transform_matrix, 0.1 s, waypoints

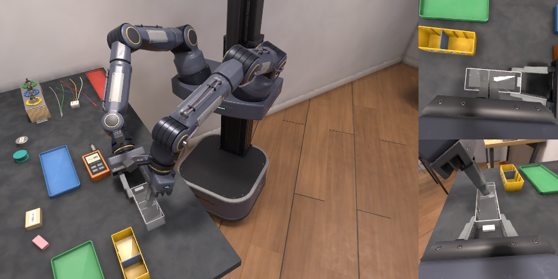R 719 64 21, 45 73 -52, 85 -53 0, 51. L 756 129 52, 33 -21 -92, -53 -85 0, 0. Camera 1098 510 704, -66 -36 -66, -48 88 0
right matrix: 0.275 0.851 0.448 0.719 0.444 -0.526 0.726 0.064 0.853 -0.001 -0.522 0.021; gripper: 0.051
left matrix: 0.784 -0.527 0.327 0.756 -0.485 -0.850 -0.207 0.129 0.387 0.004 -0.922 0.052; gripper: 0.000

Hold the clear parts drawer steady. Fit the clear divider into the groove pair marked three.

right matrix: 0.286 0.846 0.450 0.719 0.448 -0.533 0.718 0.064 0.847 -0.004 -0.531 0.021; gripper: 0.045
left matrix: 0.780 -0.528 0.334 0.756 -0.487 -0.849 -0.206 0.128 0.393 -0.002 -0.920 0.041
